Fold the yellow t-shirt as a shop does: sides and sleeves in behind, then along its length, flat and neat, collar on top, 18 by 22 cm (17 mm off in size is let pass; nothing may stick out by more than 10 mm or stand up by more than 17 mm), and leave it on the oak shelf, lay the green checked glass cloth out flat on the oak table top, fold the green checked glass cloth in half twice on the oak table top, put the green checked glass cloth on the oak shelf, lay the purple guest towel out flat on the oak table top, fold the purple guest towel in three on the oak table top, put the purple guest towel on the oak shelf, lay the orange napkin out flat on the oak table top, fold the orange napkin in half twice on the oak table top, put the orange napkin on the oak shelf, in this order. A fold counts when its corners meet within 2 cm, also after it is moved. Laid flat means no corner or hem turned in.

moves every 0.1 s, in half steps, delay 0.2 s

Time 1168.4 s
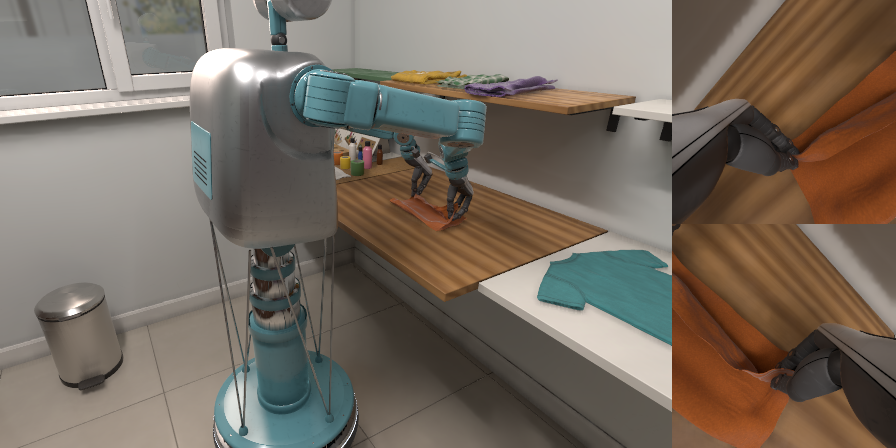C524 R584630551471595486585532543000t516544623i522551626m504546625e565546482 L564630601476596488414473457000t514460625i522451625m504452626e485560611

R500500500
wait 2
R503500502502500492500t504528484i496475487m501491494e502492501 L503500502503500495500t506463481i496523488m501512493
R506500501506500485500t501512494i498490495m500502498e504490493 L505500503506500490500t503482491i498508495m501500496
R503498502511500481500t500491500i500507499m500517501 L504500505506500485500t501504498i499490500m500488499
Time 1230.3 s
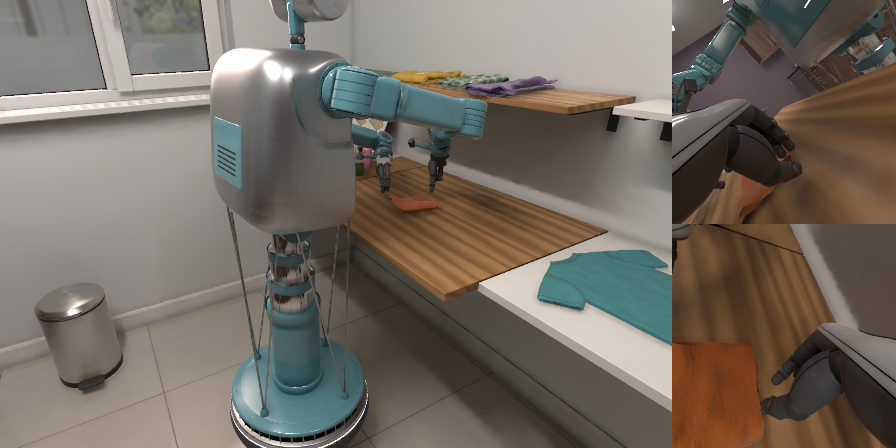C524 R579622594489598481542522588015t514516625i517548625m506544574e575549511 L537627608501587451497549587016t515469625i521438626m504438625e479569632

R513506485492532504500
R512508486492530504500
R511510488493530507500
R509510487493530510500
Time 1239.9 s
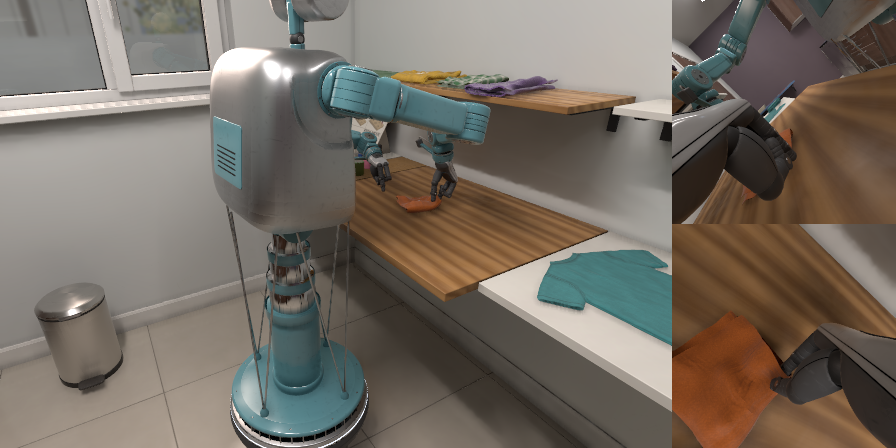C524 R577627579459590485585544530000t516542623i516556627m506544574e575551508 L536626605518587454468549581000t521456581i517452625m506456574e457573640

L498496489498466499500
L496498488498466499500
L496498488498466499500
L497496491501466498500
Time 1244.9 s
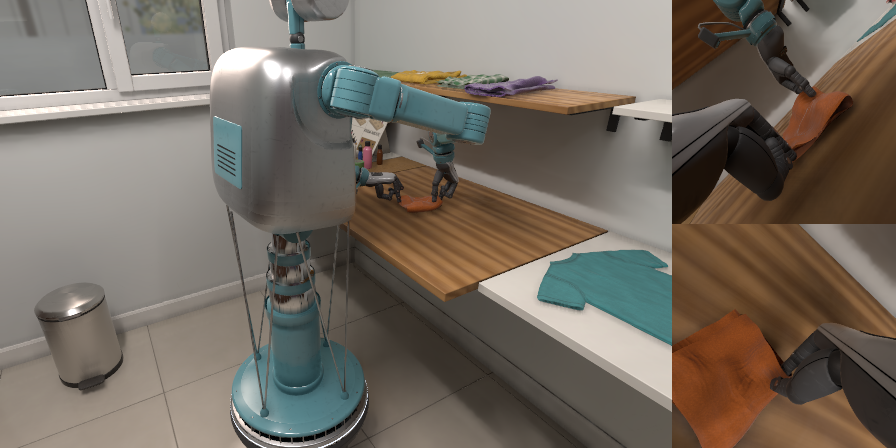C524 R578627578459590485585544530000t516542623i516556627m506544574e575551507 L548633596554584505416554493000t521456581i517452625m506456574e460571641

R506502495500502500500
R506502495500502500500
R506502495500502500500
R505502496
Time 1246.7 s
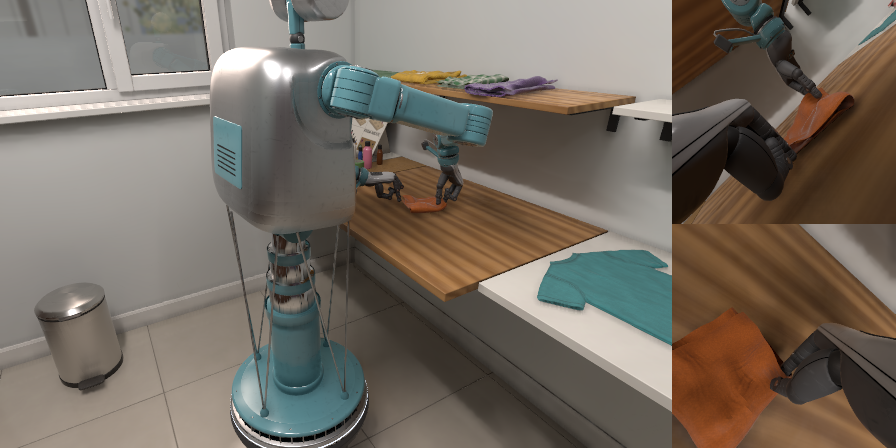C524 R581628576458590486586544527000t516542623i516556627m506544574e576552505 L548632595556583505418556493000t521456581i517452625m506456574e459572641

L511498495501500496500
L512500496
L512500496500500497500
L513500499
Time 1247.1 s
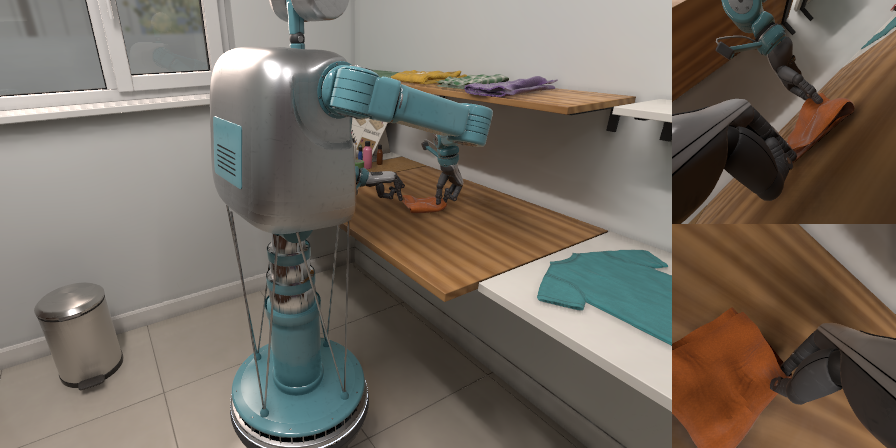C524 R581628576458590486586544527000t516542623i516556627m506544574e576552505 L550631594559581505419559493000t521456581i517452625m506456574e460573640

L512500501
L512500501
L513502499
L512504501
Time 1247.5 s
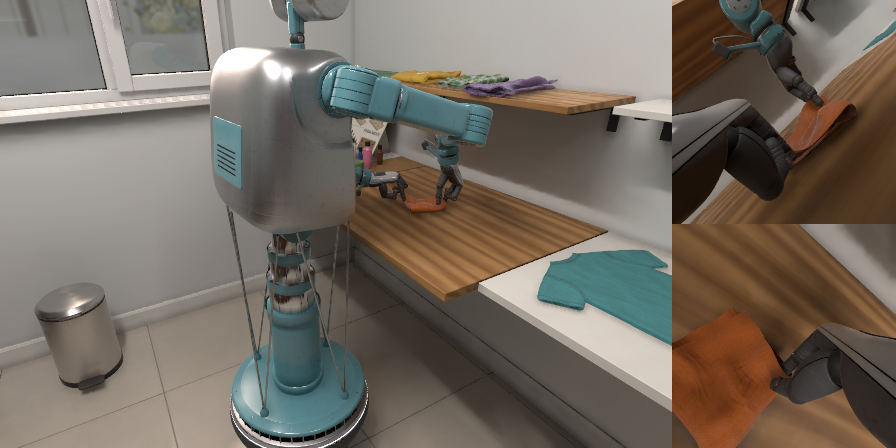C524 R581628576458590486586544527000t516542623i516556627m506544574e576552505 L552631593560580505420560493000t521456581i517452625m506456574e462573639

L509506501
L504510501
L500512500
L500510500
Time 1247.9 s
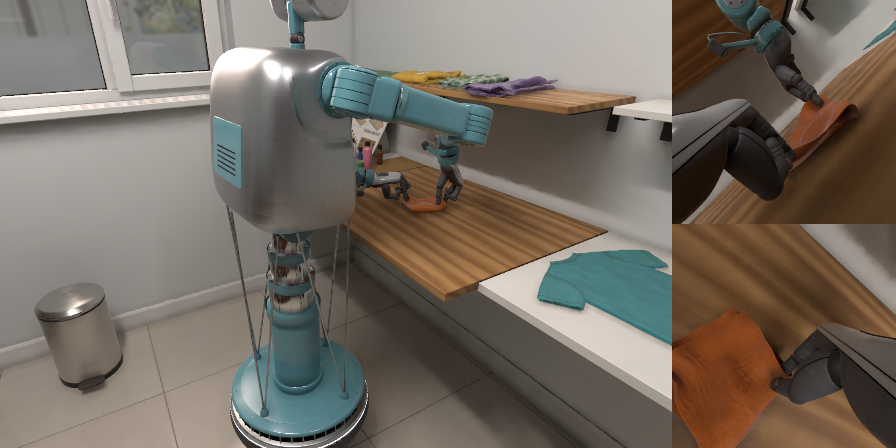C524 R581628576458590486586544527000t516542623i516556627m506544574e576552505 L555631593560580505420560493000t521456581i517452625m506456574e463574638

L500506500
L500504500
hold
hold
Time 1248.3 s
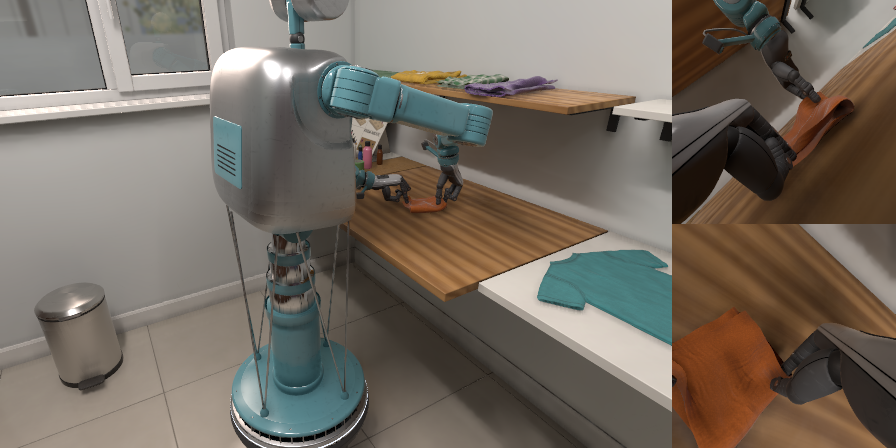C524 R580628576458590486586544527000t516542623i516556627m506544574e576552505 L555633593560580505420560493000t521456581i517452625m506456574e463575637

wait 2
L499502502
L498502503e502496504
L495502504e502496504
L495502504
L495502504
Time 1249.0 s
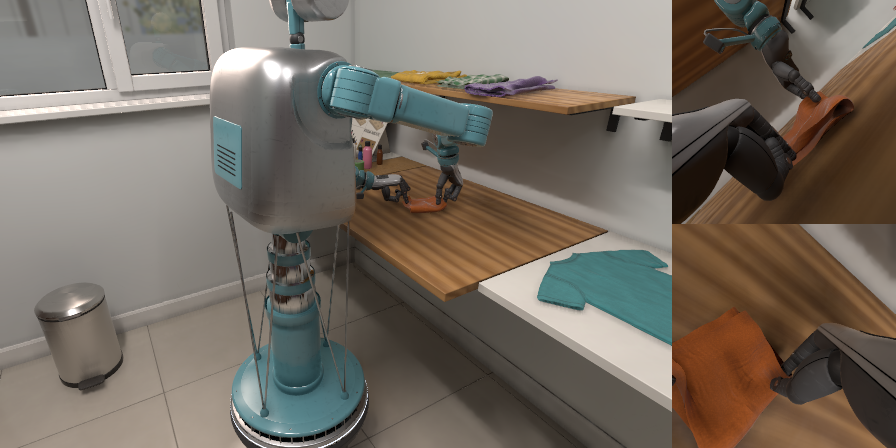C524 R580628576458590486586544527000t516542623i516556627m506544574e576552505 L554633594560580505420560493000t521456581i517451625m506456574e463574637

L492502504
L492502504i500502499
L494502505
L495500504
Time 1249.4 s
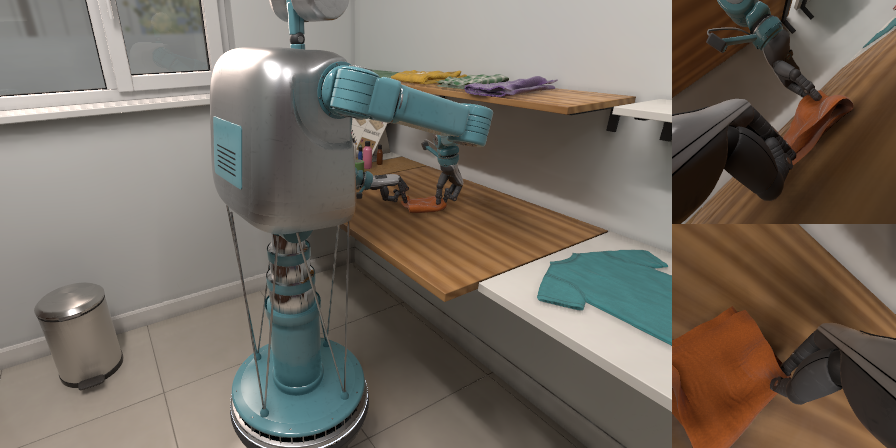C524 R581628576458590486586544527000t516542623i516556627m506544574e576552505 L553634594560580505420560493000t521456581i517451625m506456574e463574638

L493500503i501503499
L493502503
L496502502
L498502503i500504499
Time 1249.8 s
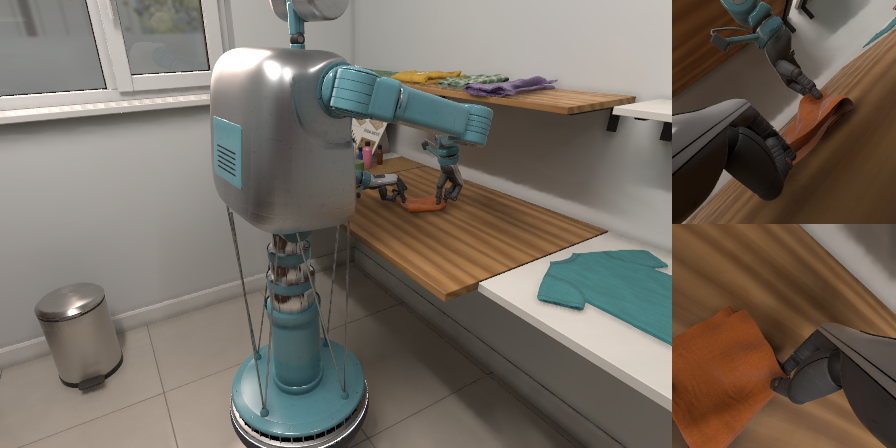C524 R580628576458590486586544527000t516542623i516556627m506544574e576552505 L552633595560580505420560493000t521456581i517451625m506456574e461574639

hold
hold
hold
Rt499480501
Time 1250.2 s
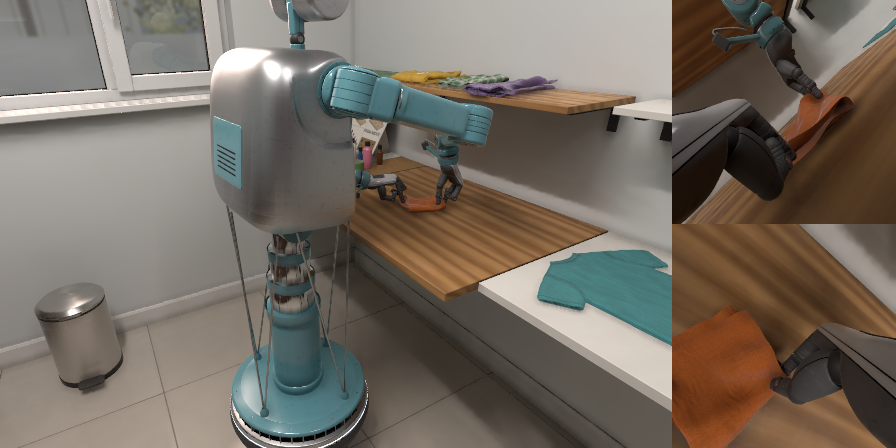C524 R580628576458590486586544527000t516542623i516556627m506544574e576552505 L551633595560580505420560493000t521456581i517452625m506456574e461574639

Rt499479501
Rt498478501
Rt498486500
L500502500
hold
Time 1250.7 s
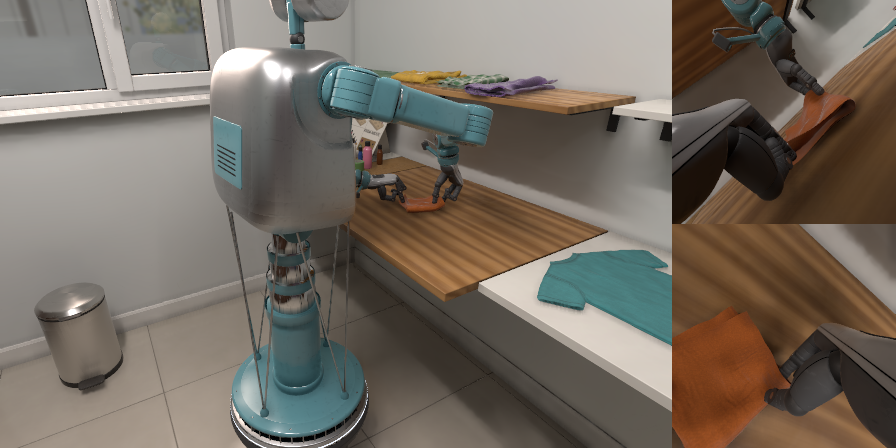C524 R580628576458590486586544527007t515523624i517548625m506544574e576552505 L551633595560580505420560493000t521456581i517452624m506456574e461574639

hold
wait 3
R502502501
R502506501500502503500
R502510501499504504500
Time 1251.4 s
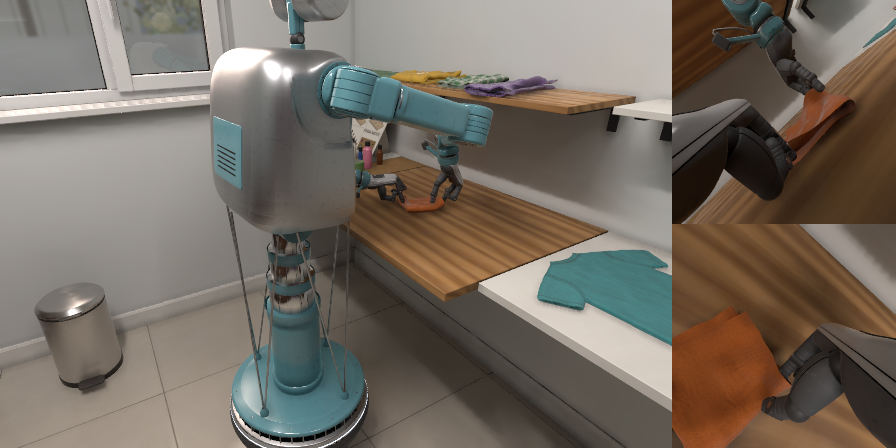C524 R581628576458590486586544527015t513516624i517548625m506544574e576552505 L551633595560580505420560493000t521456581i517452624m506456574e461574639

R504510501498504503500
R504510501499504502500 Li500502499
R507508500500502503500
R512506501
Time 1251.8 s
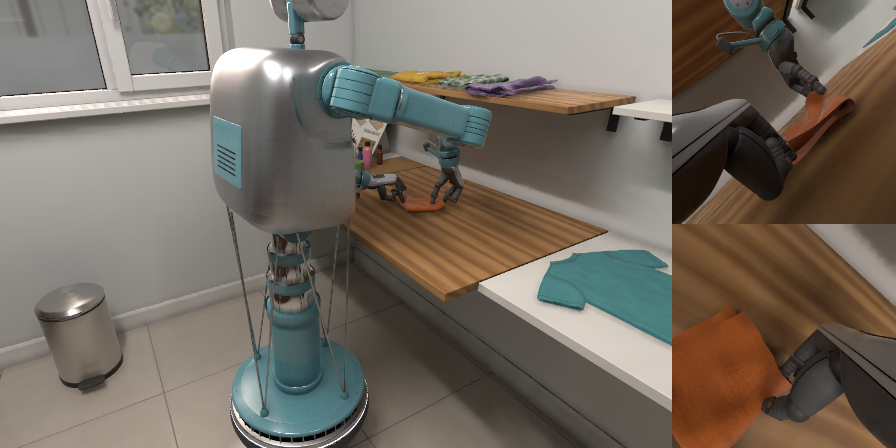C524 R581630576456589487585546525015t513516624i517548625m506544574e575553506 L551633595560580505420560493000t521456581i517452624m506456574e461574639

R513502502
R513502502 Li500503499
R516502501
R516502501
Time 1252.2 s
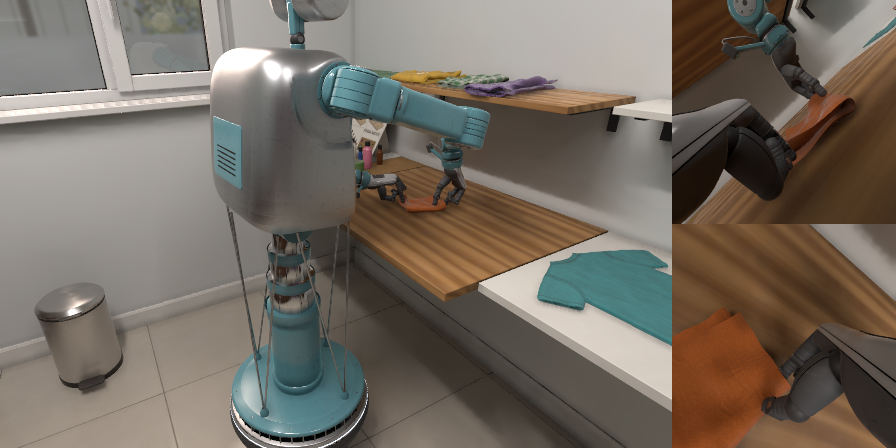C524 R583631576455588487585547525015t513516624i517548625m506544574e575553507 L551633595560580505420560493000t521456581i517452624m506456574e461574639

R515500503
R515500503
R515500506
R515498506
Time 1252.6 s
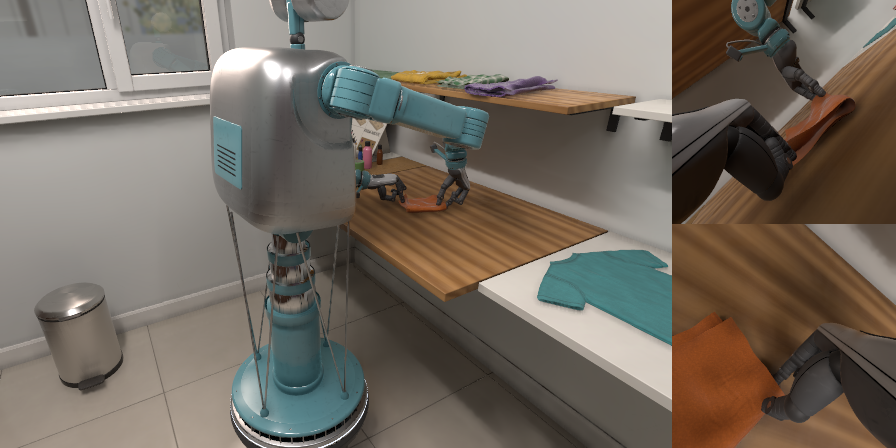C524 R586631577455588487585547525015t513516624i517548625m506544574e574554508 L551633595560580505420560493000t521456581i517452624m506456574e461574639

R514494507 Li501503498
R513490509 Li501504498
R509486511500500497500 Li501504498
R504482512 Li501507498
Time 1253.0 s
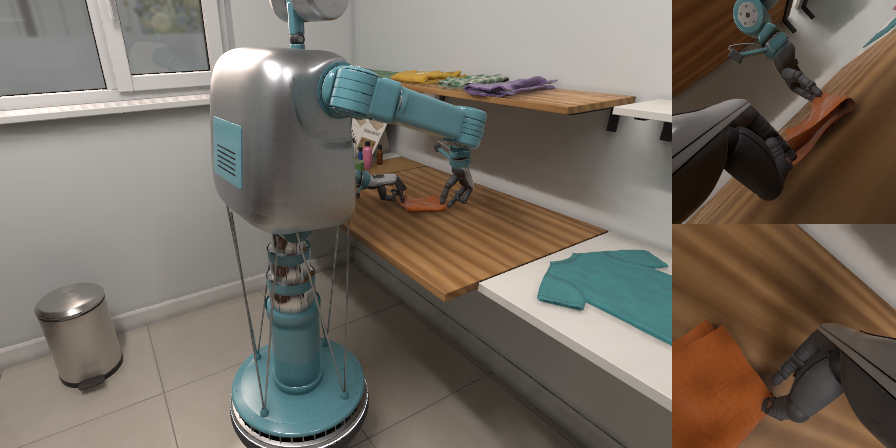C524 R590631578455588487585547525015t513516624i517548625m506544574e574553510 L551633595560580505420560493000t521456581i517453624m506456574e461574639

R501480513501502496500 Li501508497
R499480512
R499486509502500497500 Li501505497
R500492507
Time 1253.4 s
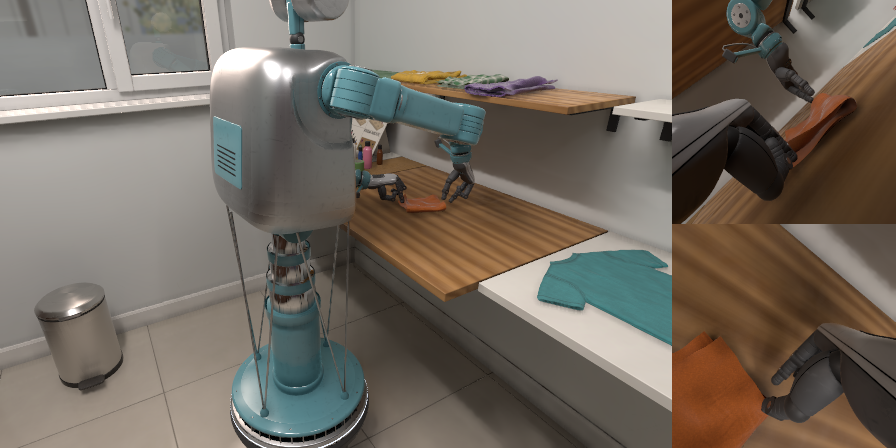C524 R591627580456589488586545524015t513516624i517548625m506544574e574552512 L551633595560580505420560493000t521456581i518455623m506456574e461574639

R500496503 Li501504498
Li501505498
Li501506498
hold
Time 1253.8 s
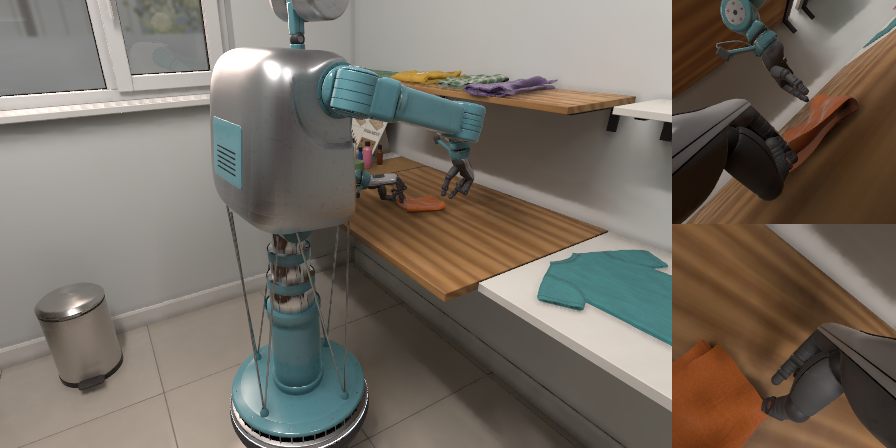C524 R591625582458590489587544525015t513516624i517548625m506544574e574551512 L551633595560580505420560493000t521456581i518457622m506456574e461574639

Li501504498
R500500500498498499500 Li501504497
R499498502500496497500 L497506498500498500500i500504498
R495496504502492497500 L492504497500496500500i499502499
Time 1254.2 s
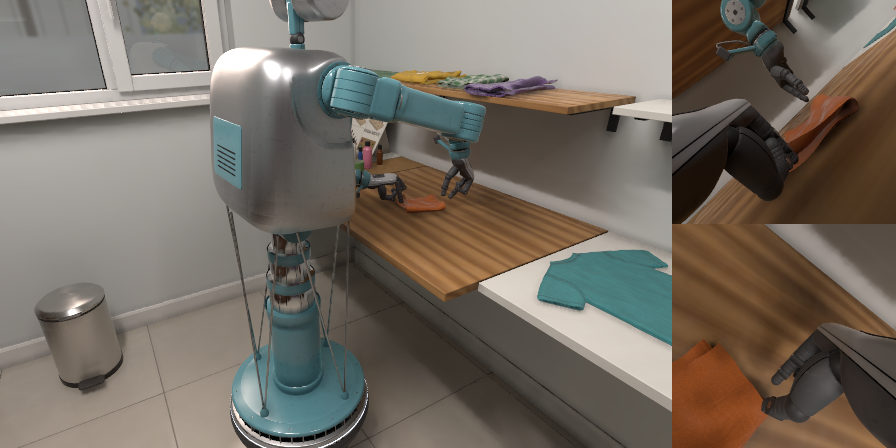C524 R591625582458590489587544525015t513516624i517548625m506544574e574551512 L551633595560580505420560493000t521456580i519459622m506456574e461573639

R494496505503488495500 L491504496500492503500i500504498
R493494507505484493500e505490496 L491504496500490503500i500504498
R490494508505484493500e507488497 L489504495499490502500
R490494508505484493500 L489504495500490500500
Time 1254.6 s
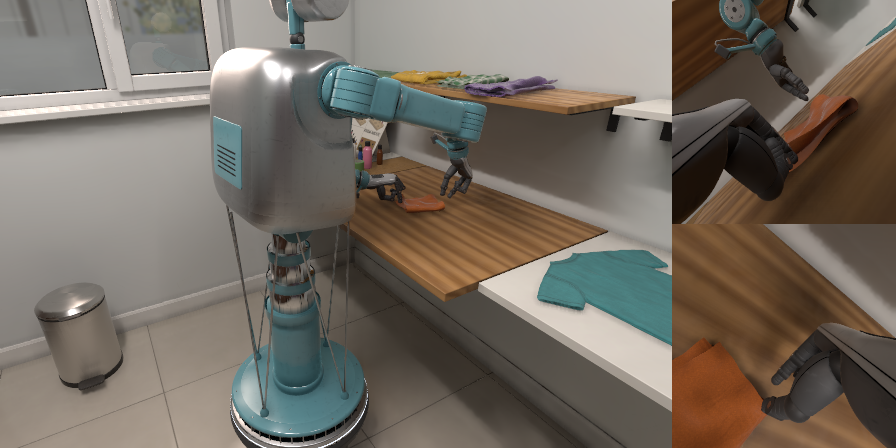C524 R590624582461591487586541530015t513516624i517548625m506544574e574550511 L550633595559580507420560491000t521456580i518458622m506456574e460574639

R490496508505484493500 L489504495499490502500
R490494508505484493500 L489504495499490502500
R490494508503484492500 L489504495500492503500
R491494506503484492500 L487504494500492503500
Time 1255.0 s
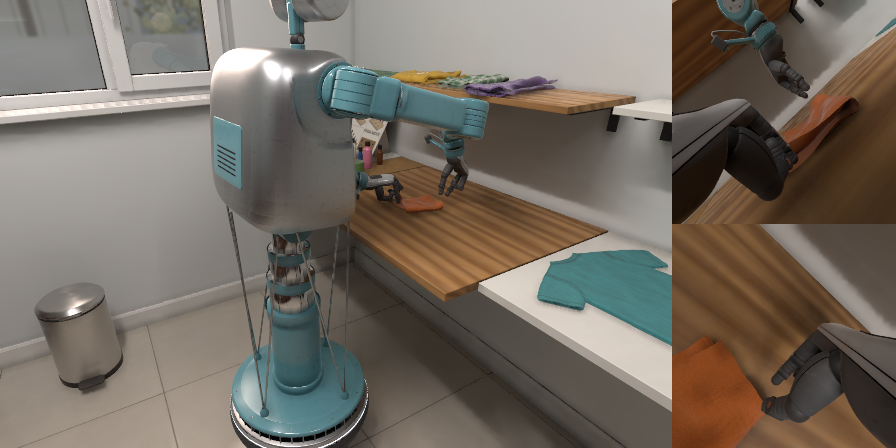C524 R588623584467593486584536542015t513516624i517548625m506544574e575549510 L548633595558581511421559484000t521456580i518458622m506456574e460576637

R493494507505482493500 L489504495499490502500
R493494507503482495500 L490504493500490500500
R490494508503484495500 L490504493500490500500
R488494506505484493500 L489504495499490502500
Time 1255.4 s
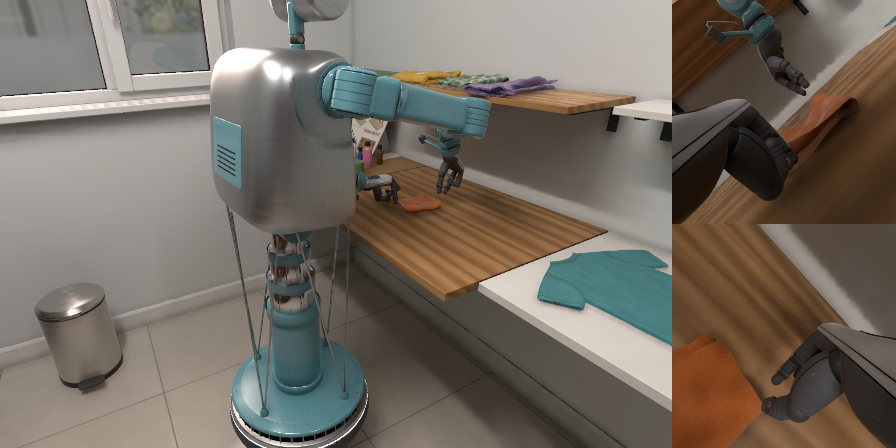C524 R586622585474595485580530553015t513516624i517548625m506544574e576548509 L546633594557581515422558479000t521456580i518458622m506456574e459578635

R490494508505484493500 L489504495500490503500
R491494506505486493500 L489504495500490503500
R494496505502486494500 L489504495499492502500
R495498504502490497500 L493504495499494502500
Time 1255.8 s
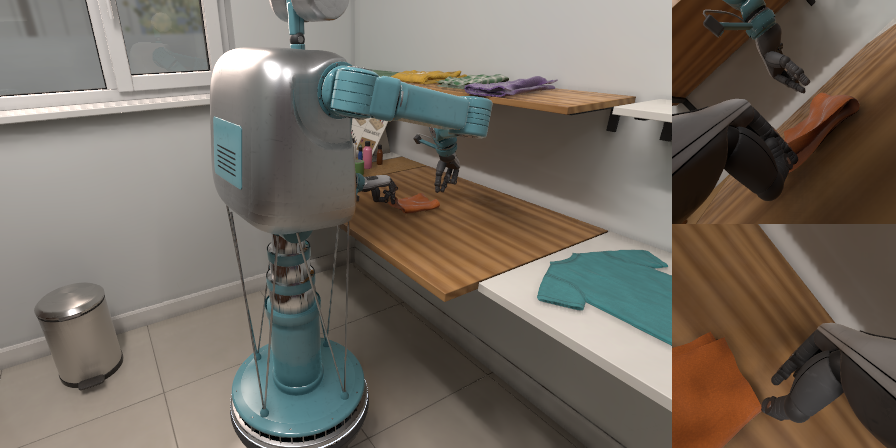C524 R584620587481597485574525563015t513516624i517548625m506544574e576547508 L544633593555581519423558473000t521456580i518458622m506456574e459581633

R498498503502494497500 L497504498
L498504499500498500500
R500500500 Li500503499
hold
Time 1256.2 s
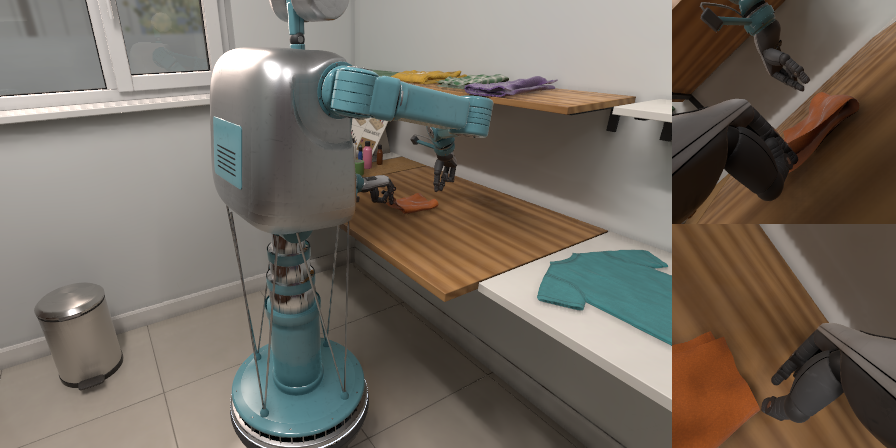C524 R583620588485598485570521569015t513516624i517548625m506544574e577547507 L542633592553582521424557470000t521456580i518458622m506456574e459582632

Li500501499
Li500502498
L500504500i500502499
L498500499i499500500
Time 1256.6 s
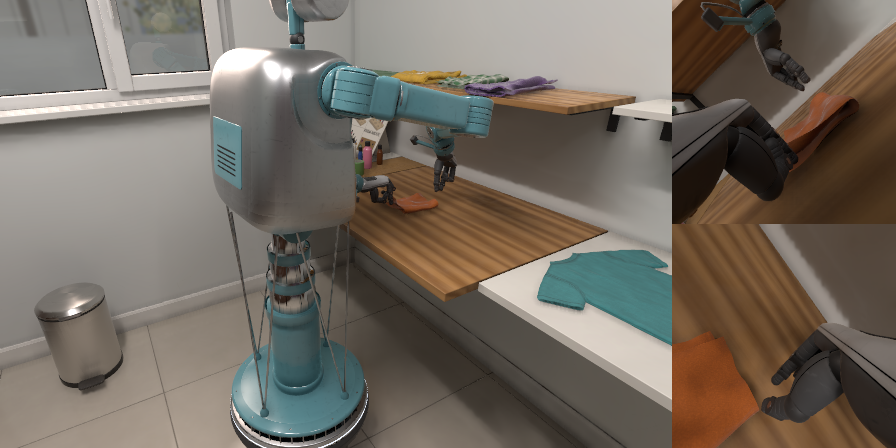C524 R583620588486598486569520569015t513516624i517548625m506544574e577547507 L542633592554582521424558469000t521456580i518458622m506456574e459582632

L497496500i500501500
L497492500i500501499
L496484502500502500500
L493482503500504503500i499496502e501484516
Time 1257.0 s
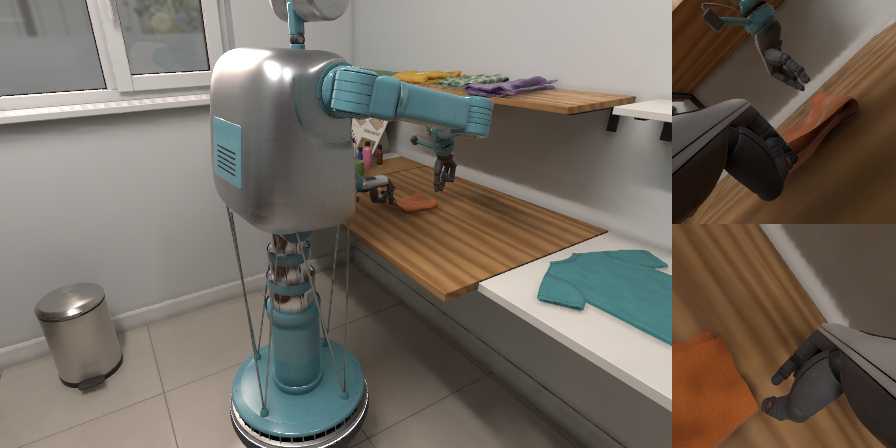C524 R583620588486598486569520569015t513516624i517548625m506544574e577547507 L542633592553582521424557469000t521456580i518457622m506456574e459582632

L489480505499508504500i499494503
L487478508498516506500
L484478513498522510500
L481476516498526510500i500499500
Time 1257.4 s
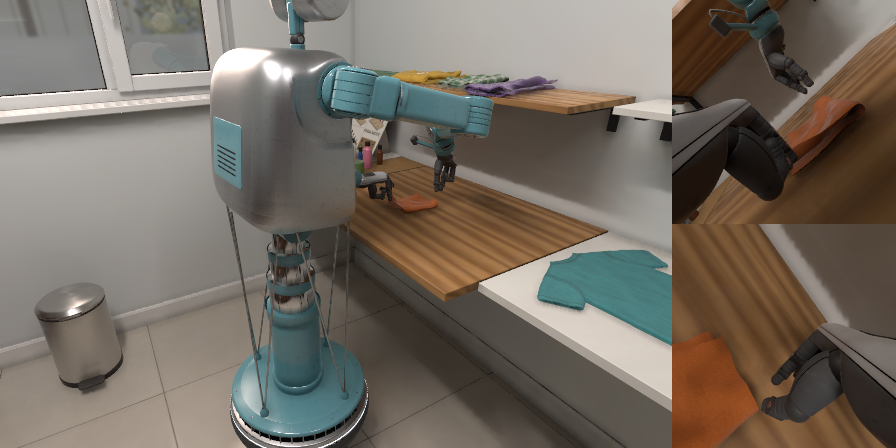C524 R583620588486598486569520569015t513516624i517548625m506544574e577547507 L540629593553583519422556472000t521456580i518454624m506456574e458579635

L480474515496528512500
L481476513498528513500
L482478512498524510500i500498501
L485480511499520509500i500498501
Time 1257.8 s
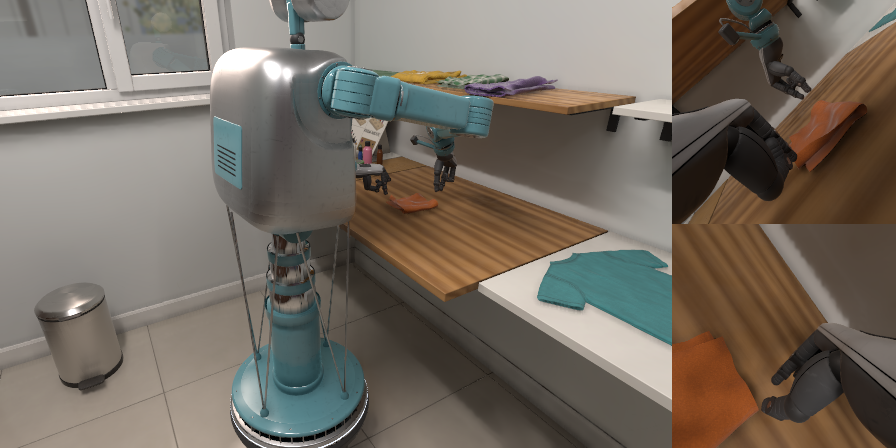C524 R583620588486598486569520569015t513516624i517548625m506544574e577547507 L536624595548587509414549486000t521456580i518454624m506456574e453569645

L490486508498514506500
L495492504499508504500i499499500
L498498503499504502500
hold
